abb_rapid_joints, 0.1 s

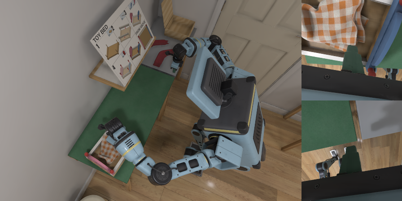R joints 131 55 -81 112 97 -101 57, 489 -273 870, 0 -1 -100, 0 -100 1, 0. L joints 138 48 -91 73 96 -101 17, 613 374 893, -1 0 -100, -15 -99 0, 0. Torso joints 256. Base. Camera 363 648 1965, 15 -48 -86, -92 -39 6
T_ROB_R: MoveAbsJ [131.4,55.4,-81.5,111.7,97.4,-101.1,57.0], vmax, fine, tool0;
T_ROB_R: g_MoveTo 0.0;
T_ROB_L: MoveAbsJ [138.3,47.8,-90.8,73.1,95.6,-100.5,17.2], vmax, fine, tool0;
T_ROB_L: g_MoveTo 0.0;
Set_torso [256.3];
Set_base [0.0,0.0,0.0];

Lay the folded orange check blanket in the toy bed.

T_ROB_L: MoveAbsJ [135.6,45.8,-90.9,70.7,94.4,-97.9,16.6], vmax, fine, tool0;
Set_base [-0.1,-0.1,0.0];
